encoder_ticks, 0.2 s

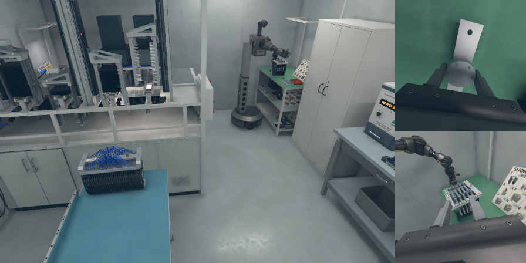R joints 72 69 -92 132 -9 4 -110, 440 -152 382, 30 91 -30, 95 -32 0, 42. L joints 80 40 -124 78 -49 1 -49, 527 393 62, 0 0 -100, 1 -100 0, 62. Torso joints 944. Base. Camera -1268 -3736 1252, 8 86 -51, 99 -10 -1
2862,2835,1002,3554,1942,2092,799,42,2963,2499,634,2932,1493,2056,1490,62,944,0,0,2048

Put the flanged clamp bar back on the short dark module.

2863,2837,1002,3556,1942,2092,799,42,3054,2529,621,3018,1441,2067,1528,52,943,0,0,2048
